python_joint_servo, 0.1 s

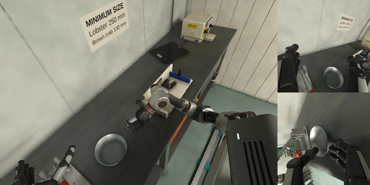R joints 33 29 -18 118 -119 85 -23, 541 -101 123, 44 61 -66, -19 -65 -74, 27, tips 0 -23 144, 23 22 146, 0 22 146, -23 22 146. L joints 46 49 -3 120 -105 68 -77, 563 236 389, 78 -59 -20, -58 -81 11, 126, tips 0 76 145, 23 -74 147, 0 -74 147, -23 -74 147. Torso joints 681. Base. Camera 196 188 864, 45 -51 -73, -81 -58 -9
right.servo_j([0.570, 0.506, -0.319, 2.051, -2.083, 1.483, -0.409])
right.gripper.move(0.027)
right.move_thumb(0.000, -0.023, 0.144)
right.move_index(0.023, 0.022, 0.146)
right.move_middle(0.000, 0.022, 0.146)
right.move_ring(-0.023, 0.022, 0.146)
left.servo_j([0.810, 0.848, -0.055, 2.098, -1.838, 1.192, -1.350])
left.gripper.move(0.126)
left.move_thumb(0.000, 0.076, 0.145)
left.move_index(0.023, -0.074, 0.147)
left.move_middle(0.000, -0.074, 0.147)
left.move_ring(-0.023, -0.074, 0.147)
torso.move(0.681)
base.move(0.000, 0.000, 0.000)

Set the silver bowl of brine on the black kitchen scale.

right.servo_j([0.559, 0.452, -0.360, 2.042, -2.111, 1.510, -0.298])
right.gripper.move(0.033)
right.move_thumb(0.000, -0.026, 0.144)
right.move_index(0.023, 0.025, 0.146)
right.move_middle(0.000, 0.025, 0.146)
right.move_ring(-0.023, 0.025, 0.146)
left.servo_j([0.804, 0.855, -0.047, 2.116, -1.833, 1.196, -1.336])
